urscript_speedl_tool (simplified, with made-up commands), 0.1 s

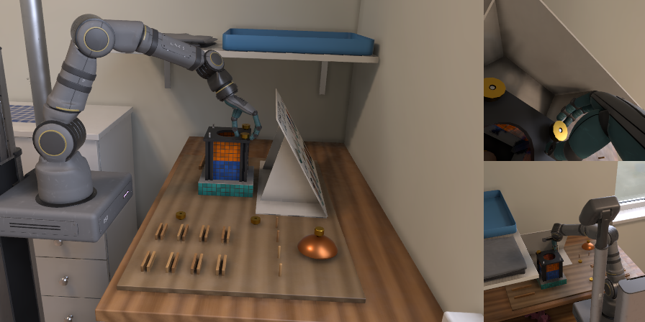R 20 350 1193, -1 100 0, 96 1 -29, 32, tips 13 16 104, 20 61 105, 6 62 106. Base. Camera 1344, 1 34 94, 100 -3 0

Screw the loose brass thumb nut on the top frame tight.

speedl(in_tool([0.000, 0.000, 0.000, 0.05, -0.03, -1.76]), a=5)
rq_move(151)
set_thumb([0.000, 0.000, 0.000])
set_index([0.000, 0.000, 0.000])
set_middle([0.000, 0.000, 0.000])
set_base([0.000, 0.000, 0.00])
